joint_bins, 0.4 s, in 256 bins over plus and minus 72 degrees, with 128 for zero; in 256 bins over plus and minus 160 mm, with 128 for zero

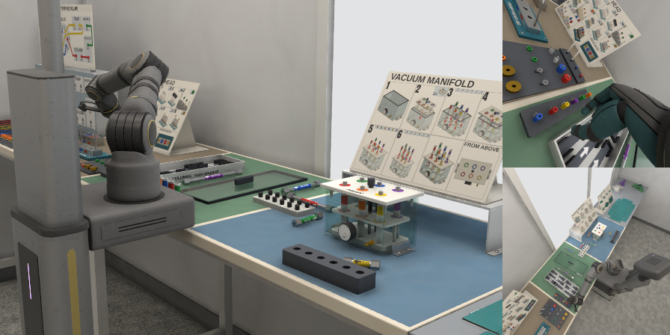R joints -41 57 54 72 -84 65 86, 301 530 119, 0 -1 -100, 92 40 -1, 14, tips 12 21 105, 13 58 106, 5 36 63. Torso joints 583. Base. Camera -721 -1450 553, 60 76 -23, 78 -62 0

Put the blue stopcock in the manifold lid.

119 140 124 119 121 123 127 42 128 128 128 128 128 128 128 128 128 129 128 128 128
